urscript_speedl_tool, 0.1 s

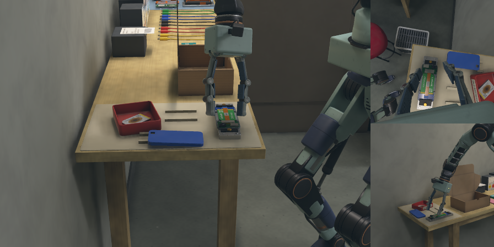R 90 465 1024, -3 92 -40, -91 -20 -37, 69. Camera 524, 0 44 90, 100 1 0

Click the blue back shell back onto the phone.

speedl(in_tool([-0.002, 0.046, -0.006, -0.02, -0.21, -1.64]), a=5)
rq_move(118)
